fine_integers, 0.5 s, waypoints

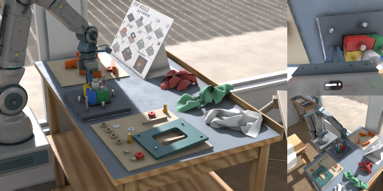R 408 129 901, -1 0 -100, 0 -100 0, 11. Base. Camera -125 -1539 1674, 38 82 -43, 91 -43 0
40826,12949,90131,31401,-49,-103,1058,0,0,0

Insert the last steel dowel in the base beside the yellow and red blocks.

40780,12900,87937,31375,-42,-172,0,-21,0,-1
